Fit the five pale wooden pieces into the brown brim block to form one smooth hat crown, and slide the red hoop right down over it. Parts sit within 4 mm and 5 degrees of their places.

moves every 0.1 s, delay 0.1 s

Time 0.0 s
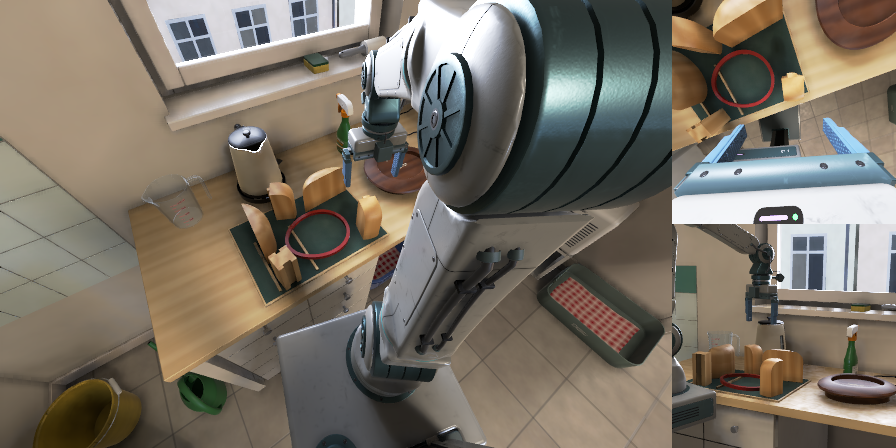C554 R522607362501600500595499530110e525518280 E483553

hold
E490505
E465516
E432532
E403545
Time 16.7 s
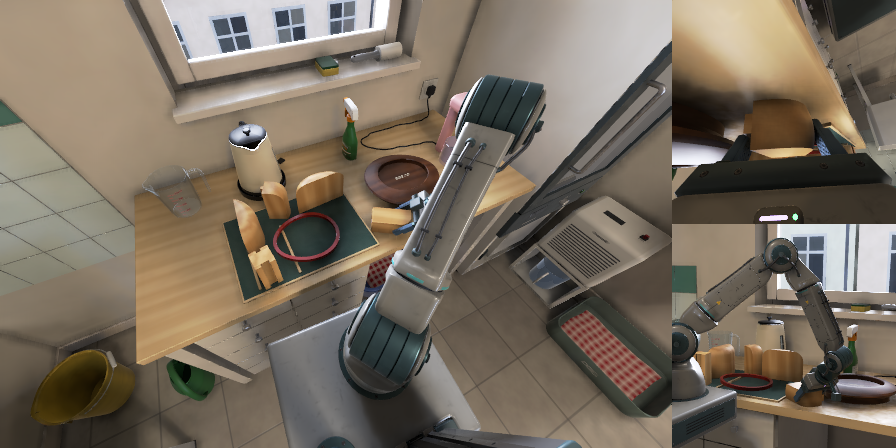C553 R549670378431572508490501401076e560552339 E478553

R499500499500500500490
R500492500500499500490
R500478500500499500490
R500464500
R500456499499500499500
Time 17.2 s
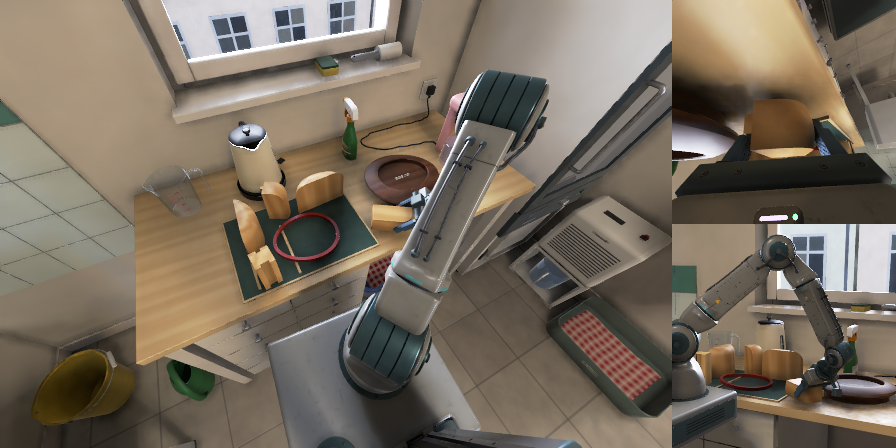C553 R549665378431572507490501400076e558550337 E478553

R499462499497501492500
R499477500494502482500
R498491500491502474500
R499499500490503470500
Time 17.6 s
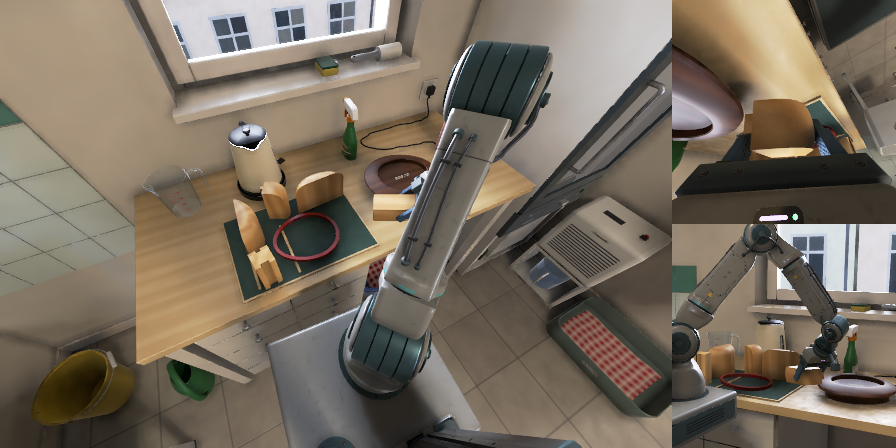C553 R549652378445583504488497401076e548539329 E478553

R500502499490503468500
R500502499490503468500
R500502499491503468500
R501501500492504467500
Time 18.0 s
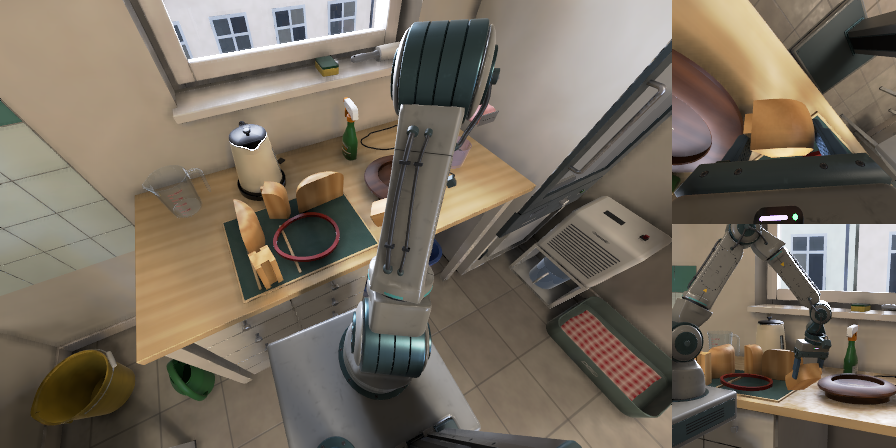C553 R548652377486599493481490402076e529533326 E478553

R501500500493504467500
R501499500493503467500
R501498500493503467500
R501497500494503467500
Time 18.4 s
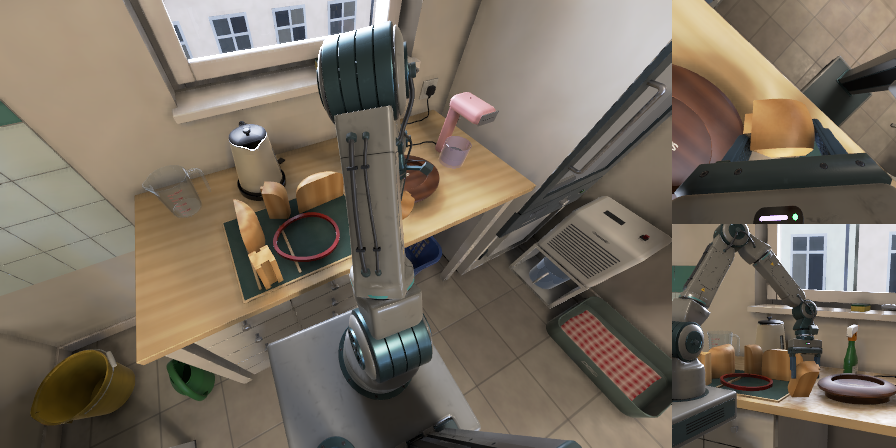C553 R549652377524596484472491404076e508535329 E478553

R500498501495503469500
R500501500496502474500
R500503500497501481500
hold
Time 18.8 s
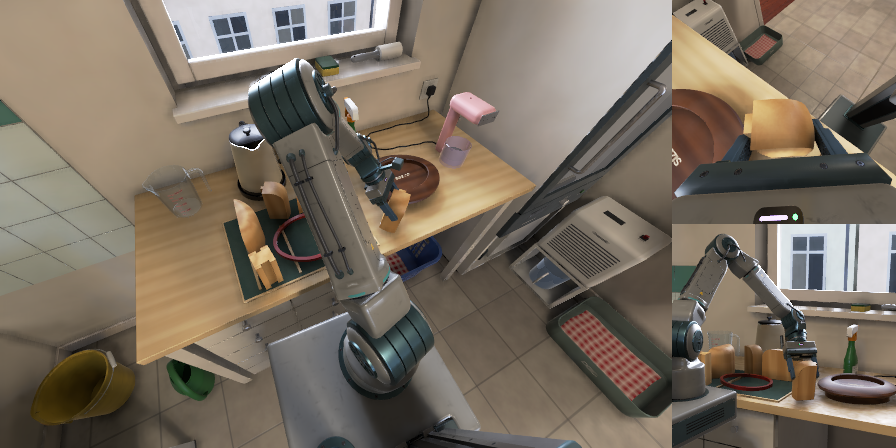C553 R549652377563574476466499406076e485547333 E478553

R501500500499500497500
hold
hold
R499500500
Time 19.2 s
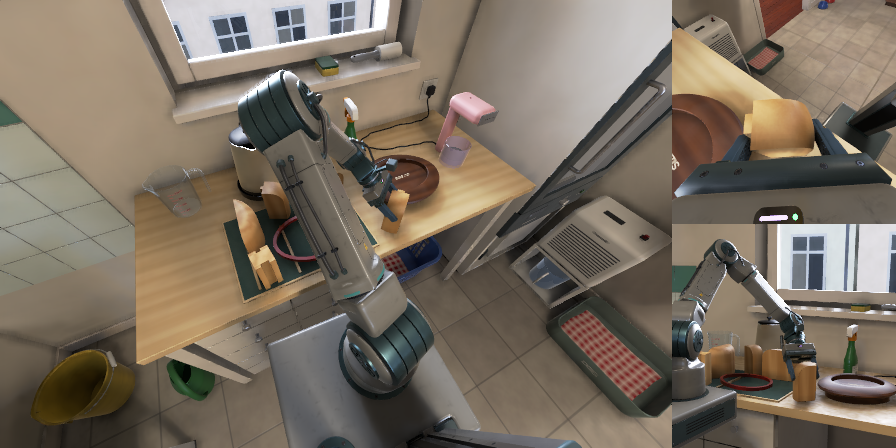C553 R549652378566570475465499406076e480551335 E478553

hold
R500502500
R500506500500500499500
R501509499
R500510500500499499500
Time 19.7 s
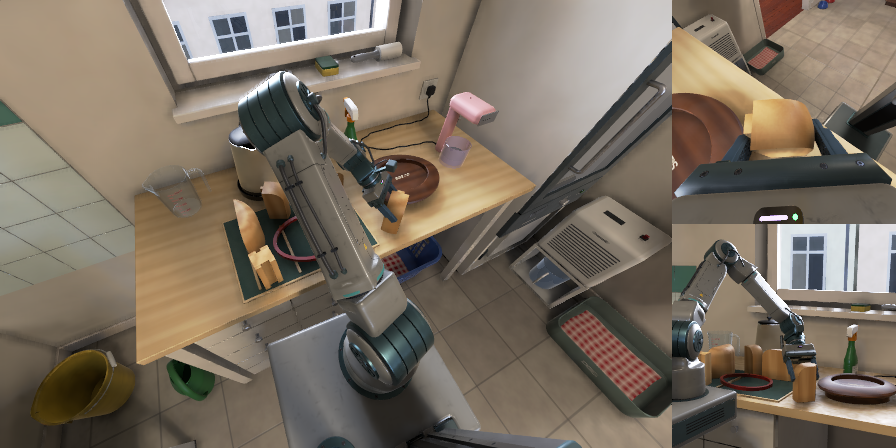C553 R549653378567570475465499406076e480552335 E478553

R500508500
hold
hold
R500503499500500500512
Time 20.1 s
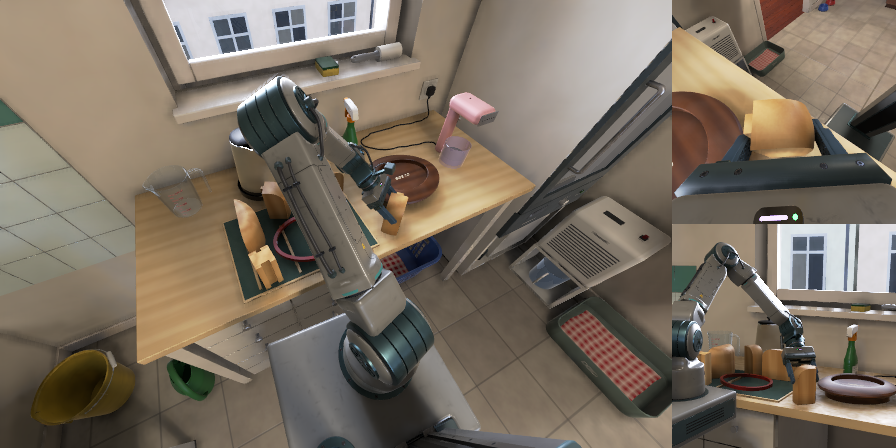C553 R549655378568569475466500406076e479554337 E478553

R498499500
R489489503
R481476507
R477465508
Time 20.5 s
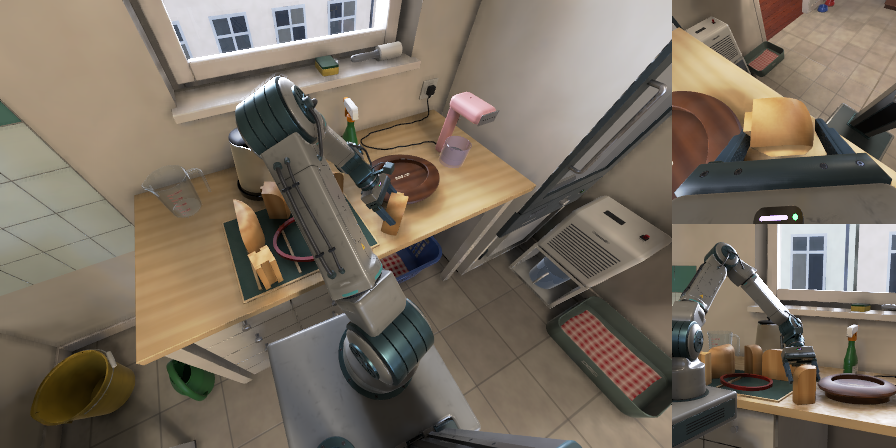C553 R547653378568569475466500406088e478553335 E478553

R480460507499499501500e507478480
R490462504496494506500
R500470500493488512500
R506484498490482517500
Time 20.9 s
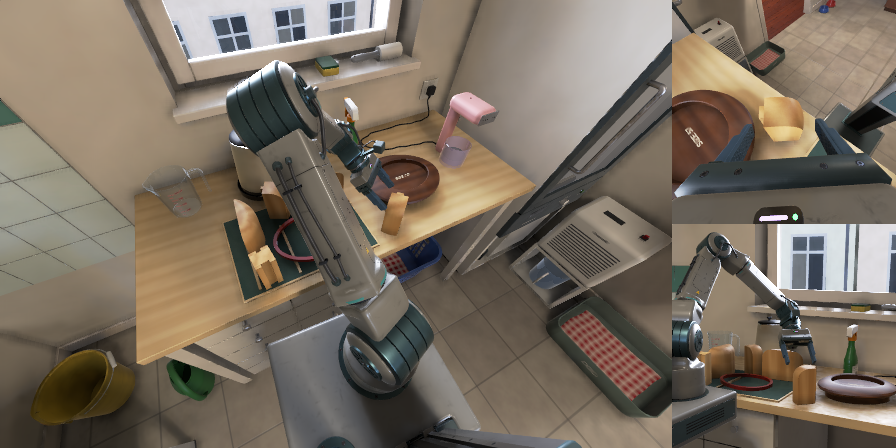C553 R539639381566571476469497405088e481544327 E478553

R505495498488478519500
R505501498488476520500
R506502499490475520500
R506502498492474520500
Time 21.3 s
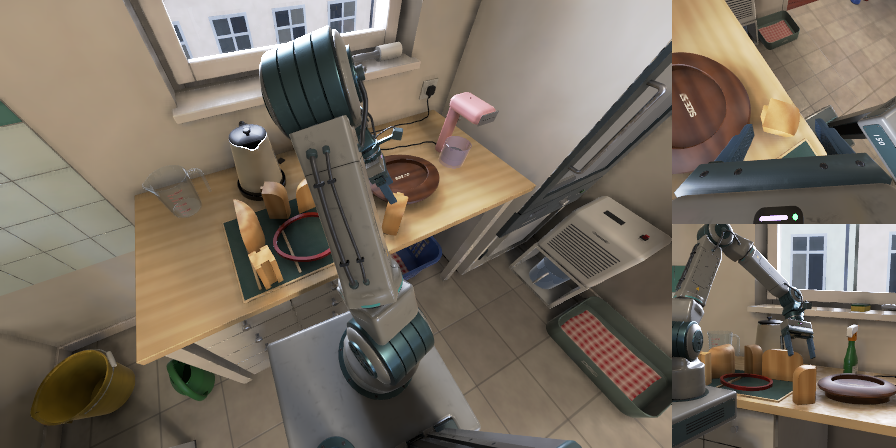C553 R542635380553583481501477403088e495534322 E478553

R506501498493473520500
R505501498494472519500
R505501498496471518500
R505501498498470517500
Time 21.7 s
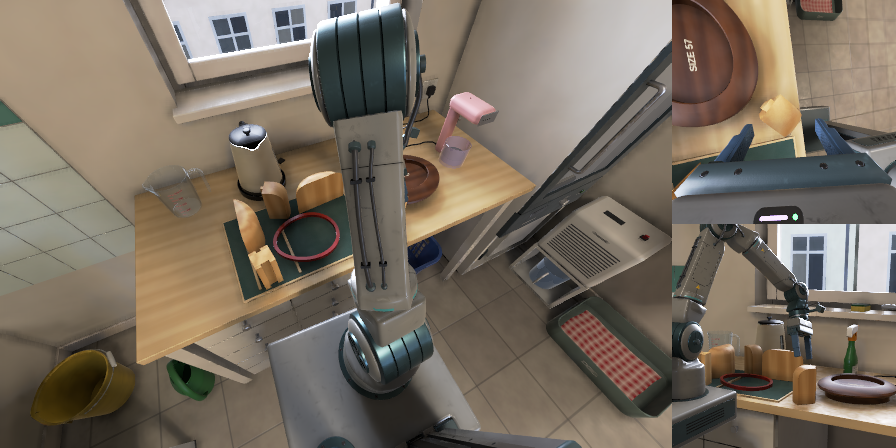C553 R544636379534593488543473414088e508529317 E478553

R505500498499470517500
R506500499500470517500
R505501499501471516500
R504506499502476512500
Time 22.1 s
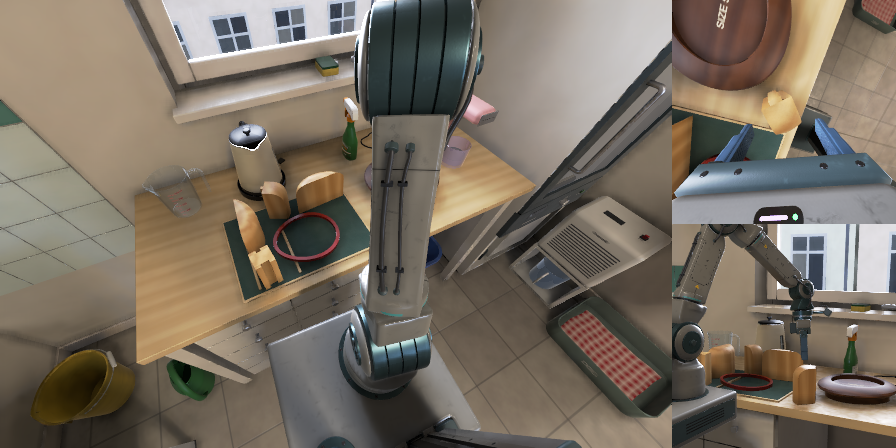C553 R546636378514599496580486441088e518526313 E478553

R503511499502482508500
R501510499502490505500
R501505500501496502500
hold
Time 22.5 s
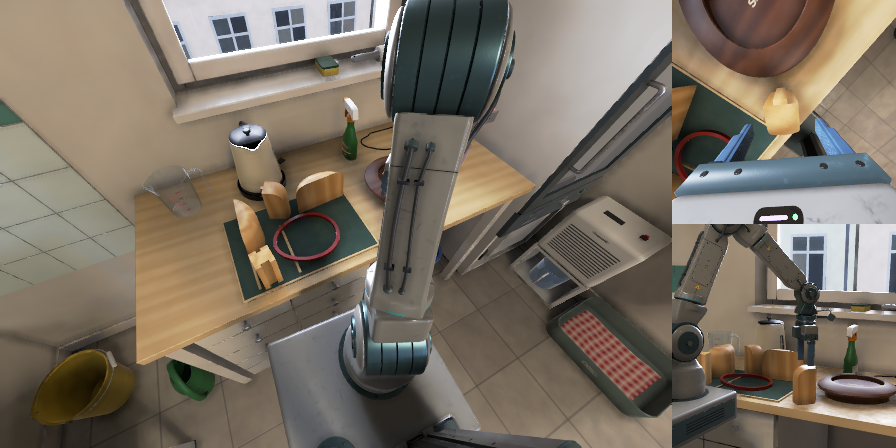C553 R547639378501600500593499464088e524526313 E478553

hold
R499512501500498501487
R499524501501497501500
R500532501
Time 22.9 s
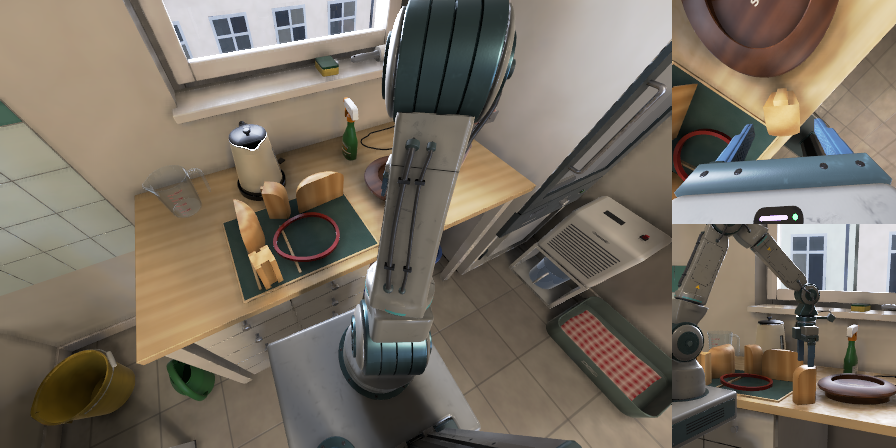C553 R547640378501600501594499465086e524526314 E478553

R500531500
R500528500
R500523500
R500513500
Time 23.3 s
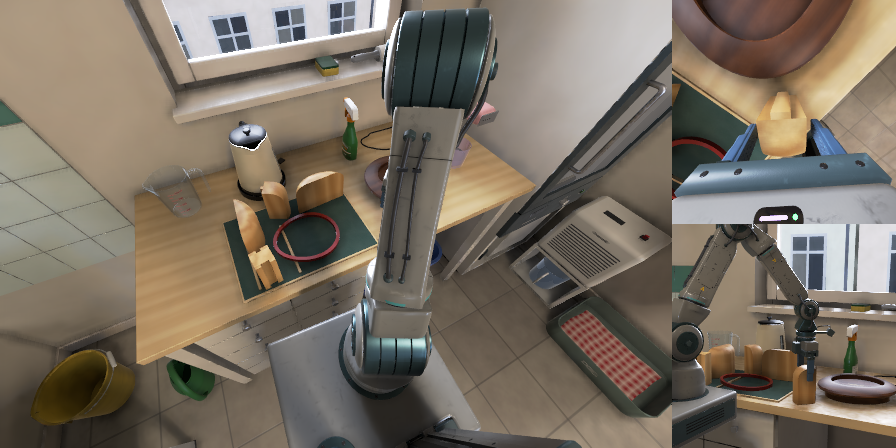C553 R547652378500600501595500468075e525530322 E478553

hold
hold
hold
hold
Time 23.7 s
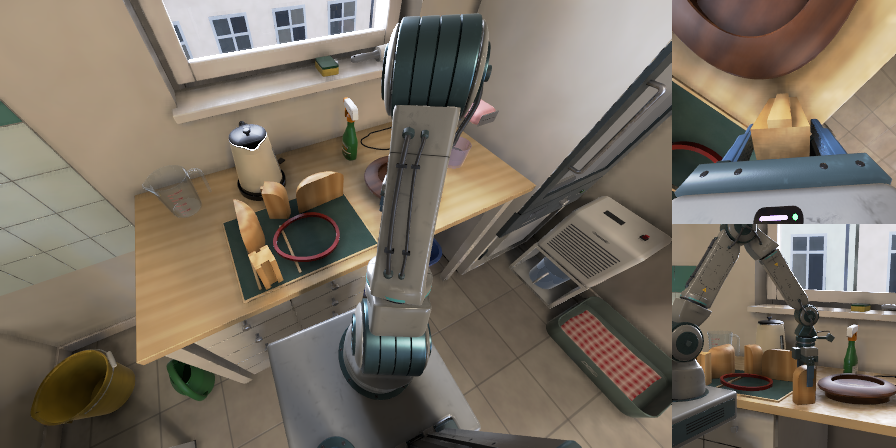C553 R547657378500600501595500468075e526531324 E478553

R500500500500500500460
R500500500500500500460
R500500500500500500460
R500500500500500500490
